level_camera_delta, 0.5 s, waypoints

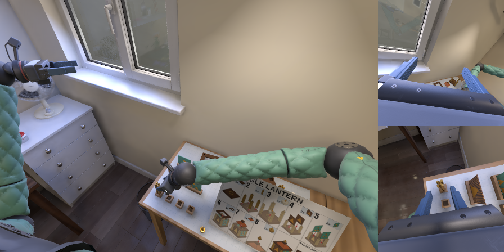R -120 741 417, -53 81 26, 45 0 89, 44. L -411 260 599, 89 7 45, 46 -19 -87, 110. Base. Camera 868, 0 67 74, 100 0 0

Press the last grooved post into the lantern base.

R497503499500501500500 L501500500500500500500 B500500500
